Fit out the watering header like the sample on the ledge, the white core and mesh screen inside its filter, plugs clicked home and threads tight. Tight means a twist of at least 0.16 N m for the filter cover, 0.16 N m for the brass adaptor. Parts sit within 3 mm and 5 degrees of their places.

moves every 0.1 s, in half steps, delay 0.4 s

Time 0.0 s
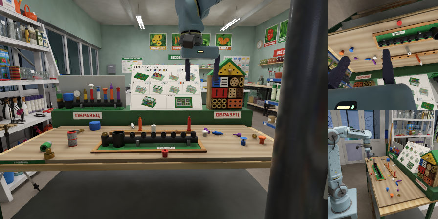C510 R518507386500600500400500497072e571449324

hold
B500500503
B500501511
B500503523
B500505534
B500506545
B501506554
B501507562
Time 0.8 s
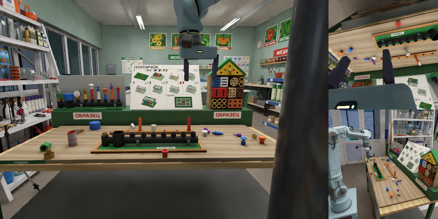C510 R516507384500600500400500495072e571449324

B501509568
B502510573
B502510576
B503509577
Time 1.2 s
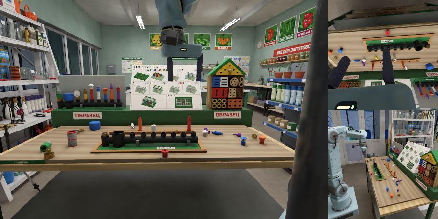C510 R504507376500600500402500483072e566449323

B504509577
B504509576
B504508571
B504507565
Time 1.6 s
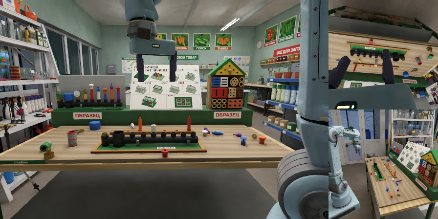C510 R484507357500600500409500459072e558449320

B504506558
B504505549
B503504542
B502503531
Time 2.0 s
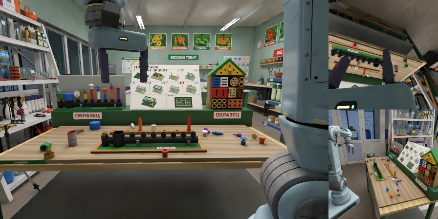C510 R470507336500600500420500439072e550449317

B502501519
B501500508
hold
hold
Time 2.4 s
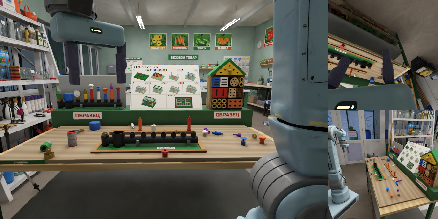C510 R463507322500600500430500429072e545449315

hold
hold
hold
hold
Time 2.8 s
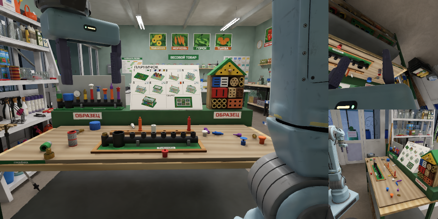C510 R463507319500600500432500427072e545449314

R482492509503502503500
R463488521507502506500
R438504535512504508500
R418520547516508513500
R407532553520508518500
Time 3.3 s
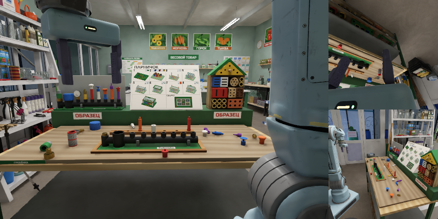C510 R462507320500600500432500427072e545449314

R410538555521508520500
R418542547517508517500
R426544542514508514500
R449538529511504511500
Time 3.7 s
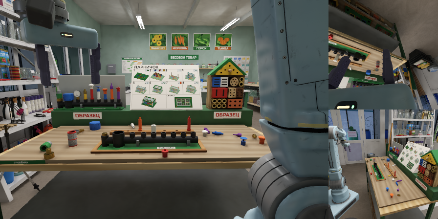C510 R447509328492599510429501430072e535451316

R472528515505502507500
R490516506
hold
hold
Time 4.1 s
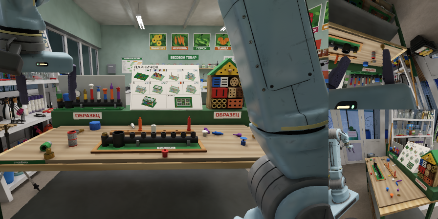C510 R430518338482596523425501434072e521454318

hold
R491496516501492497466
R481494533500482494500
R469514553499470487500
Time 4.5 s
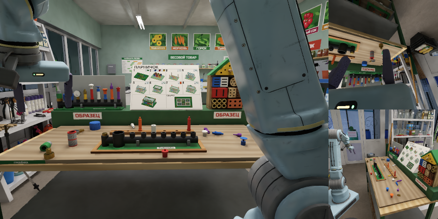C510 R428521339480595524424500435072e518455318

R462534567498458484500
R457548572497452482500
R462554573497450482500
R462556568496450484500
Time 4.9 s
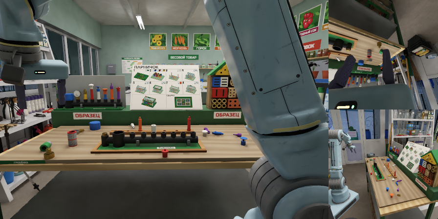C510 R425520344481596522431503428053e516456320

R462558568494450485500
R462560568494450485500
R462560567493452488500
R462564568491452488500
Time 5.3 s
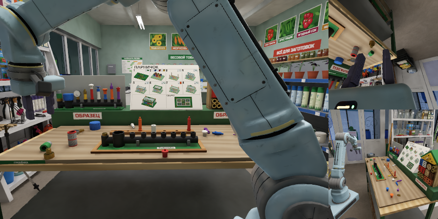C510 R417529357487598515457509410038e502463330

R462566568492452490500
R465560559495460493500
R472554550496470495500
R483542533497482497500
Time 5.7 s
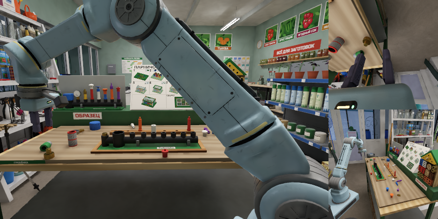C510 R407544374495600506499506400038e488477343

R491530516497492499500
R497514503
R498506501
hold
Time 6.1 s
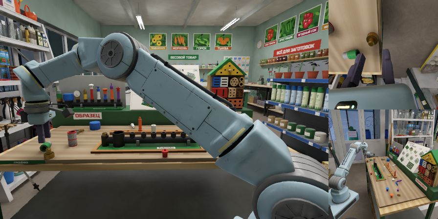C510 R400557386500600501526501404038e477495355

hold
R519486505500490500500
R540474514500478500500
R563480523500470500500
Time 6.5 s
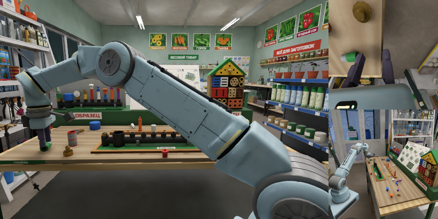C510 R400560388500600500528500404038e475499357

R572502525500470500500
R555516519500478500500
R528522511500486500500
R507516502
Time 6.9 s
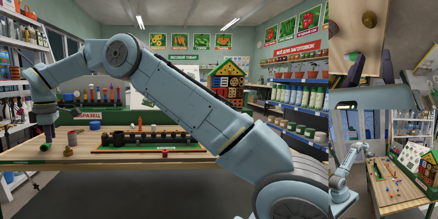C510 R404557389500600500536500407038e479494358

R503506501
hold
hold
R500516500
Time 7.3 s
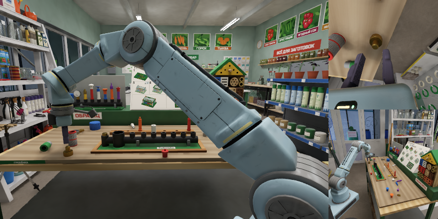C510 R415560393500600500552500415038e487487361

R503532501
R501542502499500498500
R500540500
R500532500
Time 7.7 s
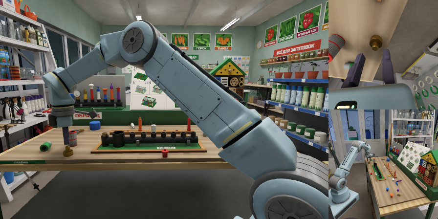C510 R415561394500600500552500415038e487487361

R501522502
R499512503
R498504505
hold
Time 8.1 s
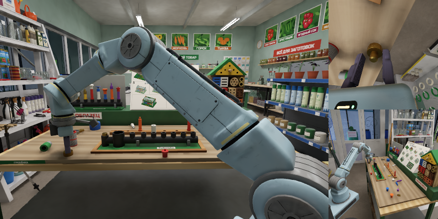C510 R415569394501600500552499415038e486490363

hold
R500500500500500500480
hold
hold
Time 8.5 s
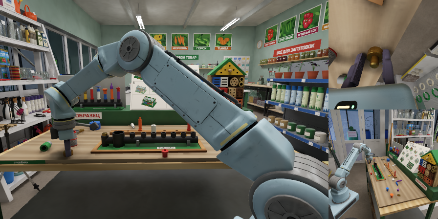C510 R415572394501600500552499415038e485491364

hold
hold
hold
hold
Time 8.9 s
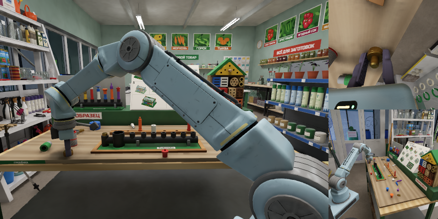C510 R415572394501600500552499415029e485491364

hold
R508480503500494500500
R520460512500490500500
R543444528501486502500
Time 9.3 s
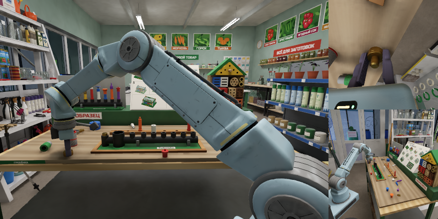C510 R415572395501600500552499415029e485491364

R565442539500482500500
R578442547500480500500
R581446548500480500500
R573462544500482500500
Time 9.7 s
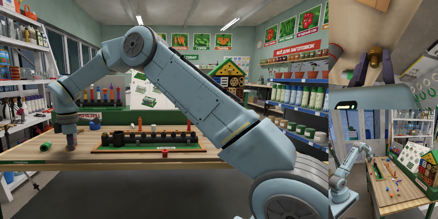C510 R418566396500600500556500417029e487489364

R563476540500484500500
R540498525500490500500
R520514512500494500500
R506514504
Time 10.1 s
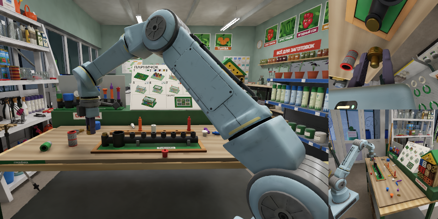C510 R435554407500600500568500427029e500480366

hold
hold
hold
R505506502
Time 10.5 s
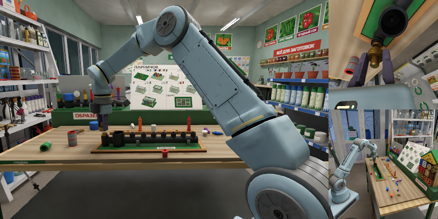C510 R443554412500600500573500432029e507477368

R508512503499500498500
R505512502
R500510500
R500508500
R500508500
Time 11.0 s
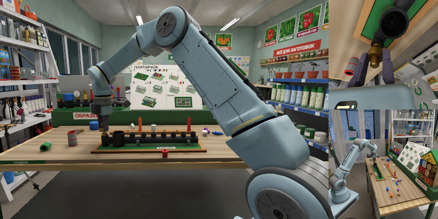C510 R443555412500600500573500432029e507477369

hold
hold
R497502499502528499500
R494500496502558499500
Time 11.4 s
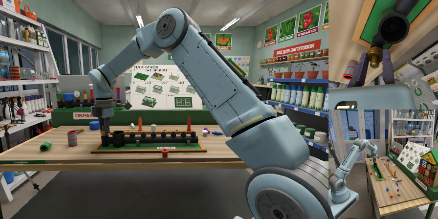C510 R444557412501600500573499432029e507478369

R491500495502582499500
R490500495502600499500
R487500499503608501500
R487500501503610501500
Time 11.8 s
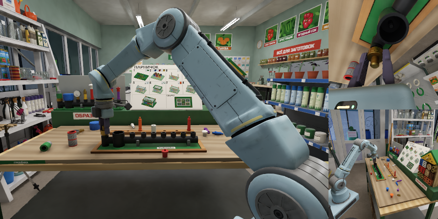C510 R443558412501600500567499426029e506478369

R486500503503610501500
R490500506502608499500
R490500508502610499500
R492500512502612499500
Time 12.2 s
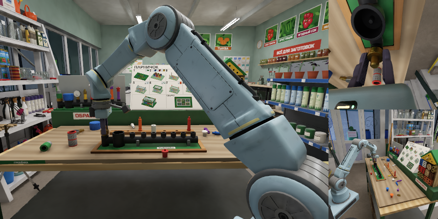C510 R441558411501600500504499400029e502478365

R494500513502614499500
R497500514502616499500
R500500515502616499500
R504500516500616500500
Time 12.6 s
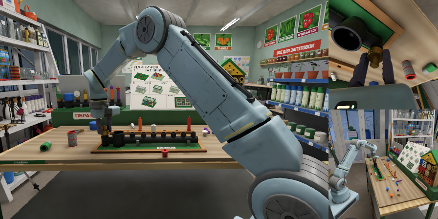C510 R438558412500600499427500431029e496479361

R506500515500614500500
R510500513502612499500
R511500511502614499500
R512500508500614500500
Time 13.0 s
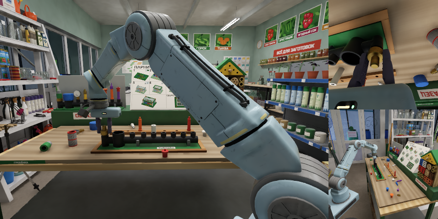C510 R437558415500600500401500511029e490482357

R515500505501614502500
R514500503503614501500
R515500500500614500500
R514500497500616500500
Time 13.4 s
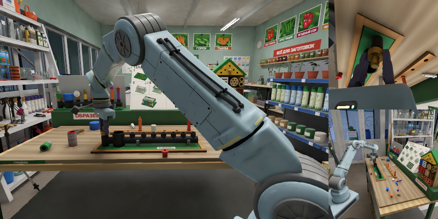C510 R439558418500600500445500583029e486484354

R513500495502616499500
R512500491502616499500
R509500490500610500500
R506500489500600500500
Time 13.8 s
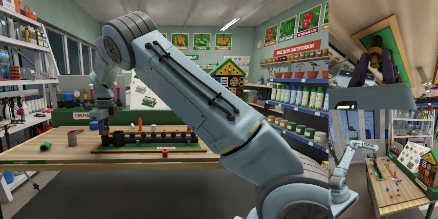C510 R441558418500600501517499599029e481486349

R504500494502568499500
R501500497502528499500
hold
hold
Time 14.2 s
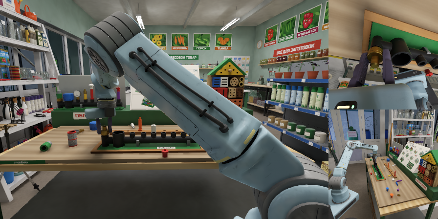C510 R444558416500600501591499542029e475490342

R503500501500500500510
R504498500500500500509e496504495
R506494500e493506492
R504492500502496499500e495502493
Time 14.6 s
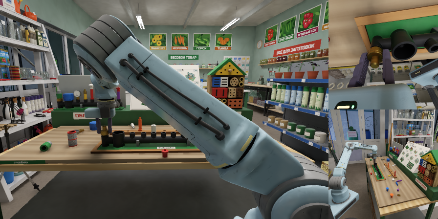C510 R444558415501600501599499512029e472492339

R502494506500472500500e506494504
R498498507500444500500
R494500511498420501500
R492498512497402499500
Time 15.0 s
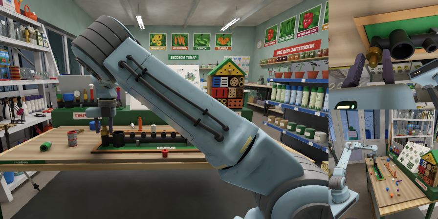C510 R445558415501600501599499512038e472492338

R488498513499396498500
R487500510500392500500
R486500508500394500500
R483500505500394500500
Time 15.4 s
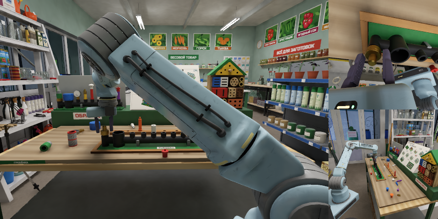C510 R445557417500600501587499549038e474490342

R481500501499392498500
R484500498500394500500
R484500493500394500500
R485500489499394498500
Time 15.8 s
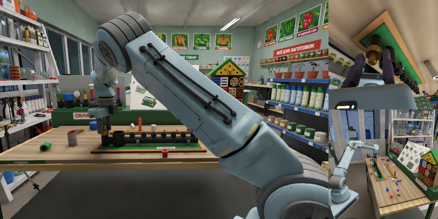C510 R442557419500600501525499597038e480487348

R487500488499392498500
R490500487500392500500
R495500483500394500500
R497500482499392498500
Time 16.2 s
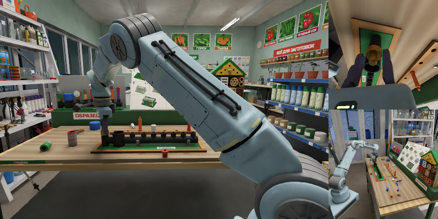C510 R438557419500600501446499584038e484485353

R500500483499394498500
R504502483499394498500
R509500484500394500500
R509500486498394501500
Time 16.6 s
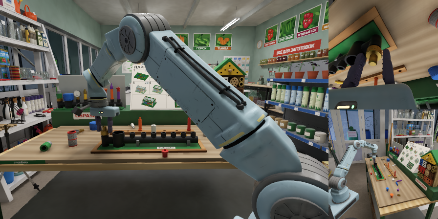C510 R436557415500600501402500518038e489482356

R513500489500392500500
R516500492500394500500
R517498493499394498500
R517500500499394498500
